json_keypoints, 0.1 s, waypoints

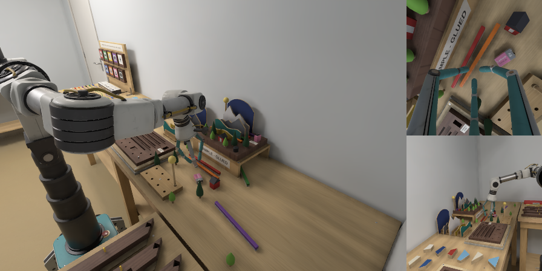R 465 -424 34, 24 0 -97, -97 0 -24, 30, tips 0 -21 200, 18 11 199, -18 11 199. Base. Camera 31 -996 554, 56 67 -48, 76 -65 -2
{"arm": {"points": [436.5, -423.5, 150.8, 488.9, -423.7, 40.1, 440.6, -423.5, 28.4], "thumb": [0.0, -21.5, 199.7], "index": [18.2, 10.7, 199.3], "middle": [-18.2, 10.7, 199.3]}, "base": [0.0, 0.0, 0.000]}

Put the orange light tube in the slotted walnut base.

{"arm": {"points": [438.6, -433.2, 148.8, 491.0, -433.5, 38.1, 442.7, -433.2, 26.4], "thumb": [0.0, -20.7, 199.0], "index": [18.0, 10.4, 199.3], "middle": [-18.0, 10.4, 199.3]}, "base": [-0.1, 0.3, 0.000]}
